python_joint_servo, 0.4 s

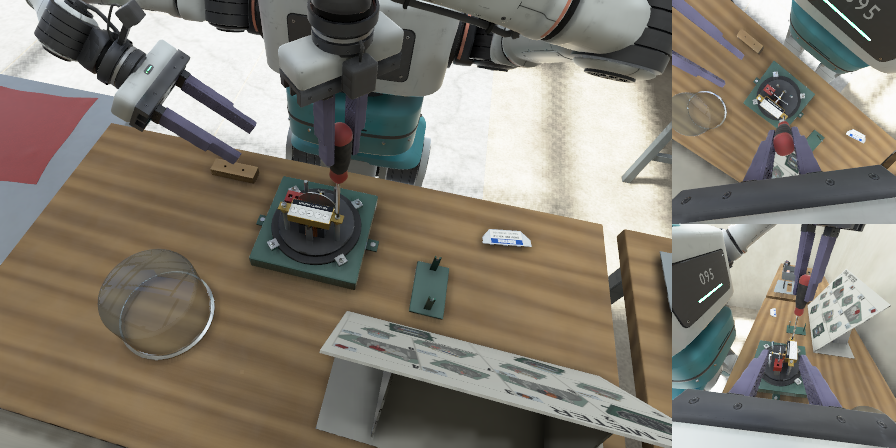R joints 115 83 -98 128 -37 61 131, 324 -134 1107, 2 83 -56, 100 -3 0, 56. L joints 125 17 -84 92 -55 104 -54, 358 31 1161, 0 0 -100, -70 71 0, 29. Torso joints 338. Base. Camera 747 111 1586, -53 -11 -84, -22 97 1
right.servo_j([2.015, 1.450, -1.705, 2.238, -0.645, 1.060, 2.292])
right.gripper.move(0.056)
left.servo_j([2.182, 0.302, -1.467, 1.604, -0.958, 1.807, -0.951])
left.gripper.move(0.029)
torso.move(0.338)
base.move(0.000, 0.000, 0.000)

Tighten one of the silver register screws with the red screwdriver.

right.servo_j([2.017, 1.448, -1.703, 2.234, -0.643, 1.063, 2.295])
left.servo_j([2.181, 0.305, -1.470, 1.609, -0.959, 1.805, -1.892])
left.gripper.move(0.019)
torso.move(0.337)
